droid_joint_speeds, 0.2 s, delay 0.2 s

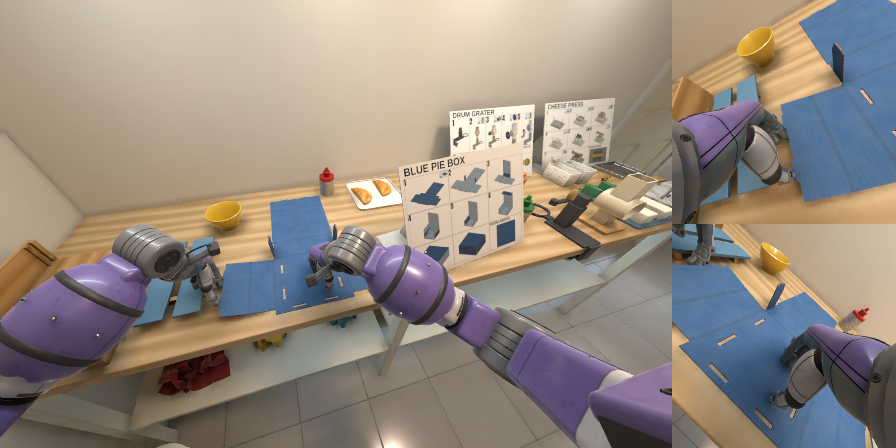R joints 51 28 -45 109 21 -78 35, 498 -68 17, 0 1 -100, 96 26 0, 48, tips 15 15 124, 21 79 125, 4 77 125, -13 78 122. L joints 59 40 -43 101 39 -86 53, 509 188 27, -23 -14 -96, -95 -19 26, 45, tips 11 -17 124, 21 -78 125, 4 -78 125, -10 -37 59. Torso joints 470. Base. Camera 148 -20 507, 73 -18 -66, -24 -97 0

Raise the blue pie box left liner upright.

[0.00, 0.00, 0.00, 0.00, 0.00, 0.00, 0.00, 0.50, 0.004, 0.005, -0.001, 0.000, 0.000, 0.000, 0.000, 0.000, 0.000, 0.000, 0.000, 0.000, 0.04, 0.00, -0.05, -0.01, 0.10, 0.09, -0.30, 0.51, 0.000, 0.000, 0.000, 0.000, 0.000, 0.000, 0.000, 0.000, 0.000, 0.000, 0.000, 0.000, 0.000, 0.000, 0.001, 0.00]
